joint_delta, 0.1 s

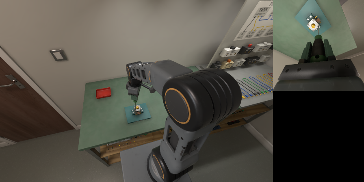R joints -8 2 118 0 60 127, 412 47 235, -1 0 -100, -87 49 1, 31. Torso joints 567. Base. Head -15 47. Camera 17 146 714, 66 -18 -73, -26 -97 0

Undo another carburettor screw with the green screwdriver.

R500501498499502786492
